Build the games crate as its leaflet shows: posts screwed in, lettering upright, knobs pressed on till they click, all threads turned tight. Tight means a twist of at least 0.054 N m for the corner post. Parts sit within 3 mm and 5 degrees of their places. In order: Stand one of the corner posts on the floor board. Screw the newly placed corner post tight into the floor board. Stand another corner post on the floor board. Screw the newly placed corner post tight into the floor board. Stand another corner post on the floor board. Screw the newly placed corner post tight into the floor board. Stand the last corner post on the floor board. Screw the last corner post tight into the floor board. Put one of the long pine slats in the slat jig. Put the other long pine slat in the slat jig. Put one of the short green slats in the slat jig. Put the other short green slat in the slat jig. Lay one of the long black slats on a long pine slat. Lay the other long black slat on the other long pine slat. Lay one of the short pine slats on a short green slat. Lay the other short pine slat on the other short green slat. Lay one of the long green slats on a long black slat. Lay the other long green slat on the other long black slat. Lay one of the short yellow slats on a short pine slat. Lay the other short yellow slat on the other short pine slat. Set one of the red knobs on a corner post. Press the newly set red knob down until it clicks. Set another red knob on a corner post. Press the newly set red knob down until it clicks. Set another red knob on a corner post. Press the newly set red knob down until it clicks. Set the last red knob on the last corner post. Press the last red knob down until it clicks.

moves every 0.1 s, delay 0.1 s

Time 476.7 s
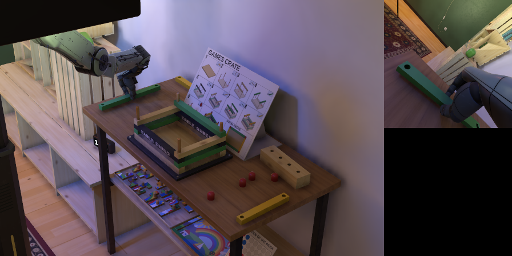C531 R433812828514598510440500580008t519536649i521575650m508553577r487550569e413727727

R501474495500508500500
R501474494500509501500
R503473490500510500500
R506472485500512500500
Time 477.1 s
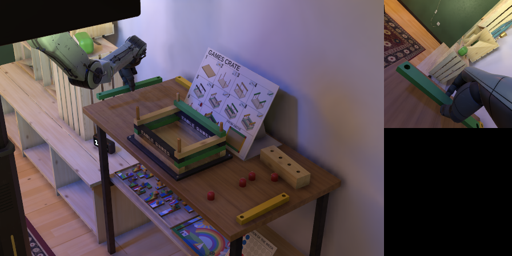C531 R433800825515598509451500587009t519536649i521575650m508554576r487551568e408735719

R507471480499513500500
R509471474499514500500
R512472469500516500500
R514474464500517500500
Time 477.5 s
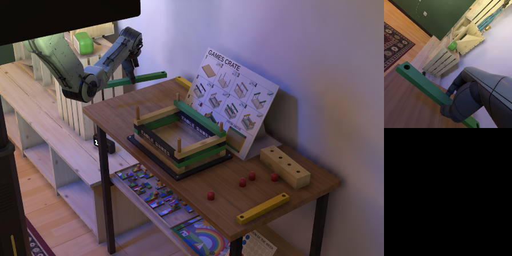C531 R437786815517598506470499595009t519536649i521575650m508554576r487551568e404743709

R514477461499518500500
R515481459499519500500t504523493r500501499
R516483457499519500500
R517486457499518500500
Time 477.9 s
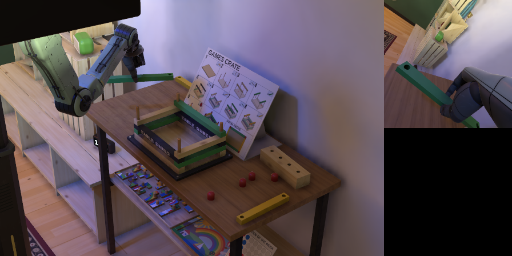C531 R443776797518598502497499600009t519536649i521575650m508554576r487551567e400749696

R517489457499518500500
R517491456498519500500
R517492455498519500500
R517495454499519500500
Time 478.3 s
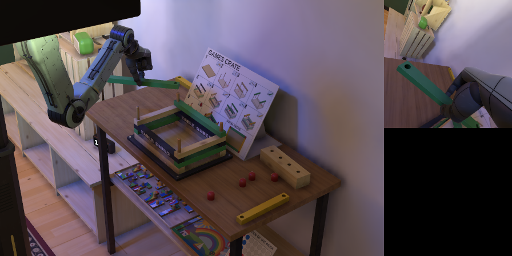C531 R450770777517598496526499597009t520536649i521574650m508554576r487552567e396753685

R518497454499519500500
R518498453499519499500
R518500453499519499500
R519502452498518500500
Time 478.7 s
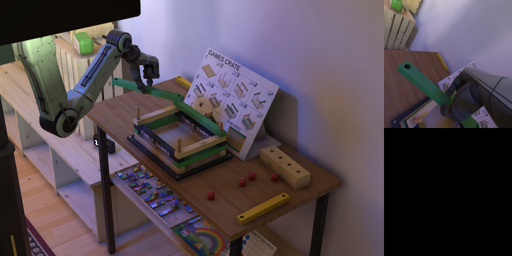C531 R457768756515599492552498585009t520536649i521574650m508554576r487552567e392755675

R520504451498518500500
R519506452499518500500
R518509454499517500500
R515509462499513500500
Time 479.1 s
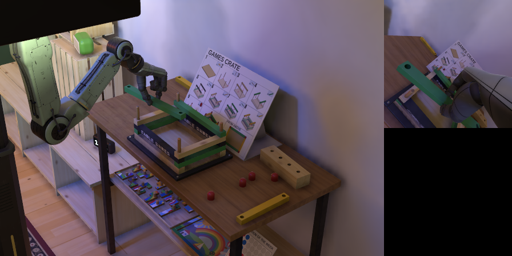C531 R465769735512599489573499568009t520536649i521574650m508554576r487552567e387756667

R511508473499509499500
R506506486498505499500
R502503495
hold
